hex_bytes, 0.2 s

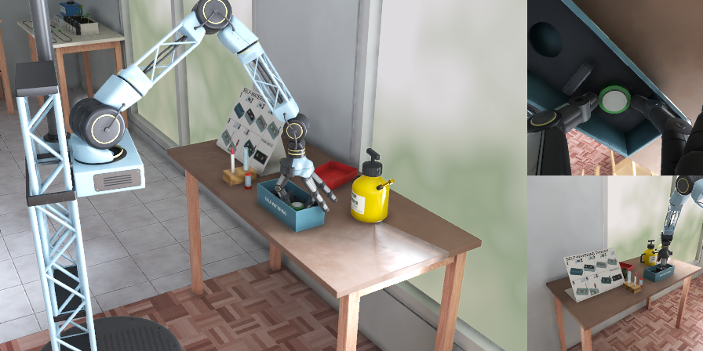R 118 1011 2019, 3 100 -4, 94 -4 -34, 48, tips 0 -37 176, 30 126 156, 0 34 178, -30 111 168. Base. Camera 1855, 0 41 91, 100 0 0

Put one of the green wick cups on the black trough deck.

7F98007FD7D77F2804AEC8007F38008008008008008008008007F3807800800800
